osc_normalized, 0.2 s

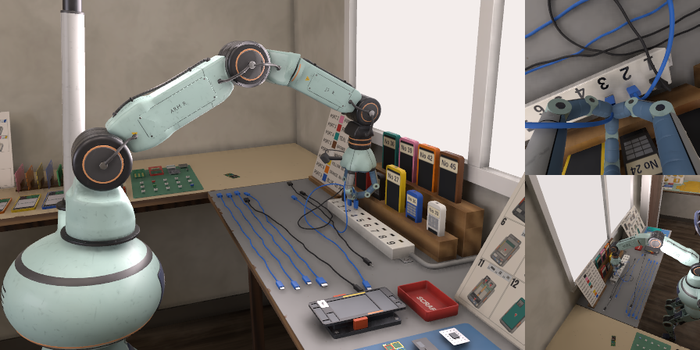R 624 26 63, -1 9 -100, 84 53 4, 0, tips 0 -9 131, 4 5 132, -8 4 131. Base. Camera -63 -1049 515, 34 89 -29, 93 -37 -4

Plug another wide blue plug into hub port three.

[0.002, 0.001, -0.032, 0.000, 0.000, 0.000, 1.00, 0.000, 0.000, 0.000, 0.000, 0.000, 0.000, 0.000, 0.000, 0.000, 0.000, 0.000, 0.000]
